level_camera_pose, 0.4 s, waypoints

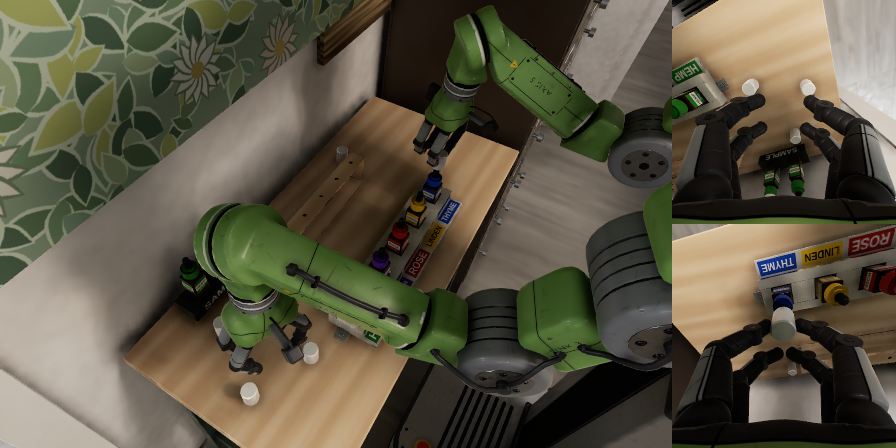R 207 613 679, -9 99 8, -67 0 -74, 22, tips 18 -19 146, 18 19 146, -18 9 144, -18 -9 143. L -86 623 272, 0 100 0, -82 0 -57, 42, tips 19 29 147, 18 -29 147, -18 -28 146, -18 29 146. Base. Camera 763, 1 78 62, 100 -2 0
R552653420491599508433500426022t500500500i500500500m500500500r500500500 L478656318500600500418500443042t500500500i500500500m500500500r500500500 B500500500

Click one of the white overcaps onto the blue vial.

R552656420491599507433499426006t500506498i500490497m500501500 L478656318500600500418500443043r500499500
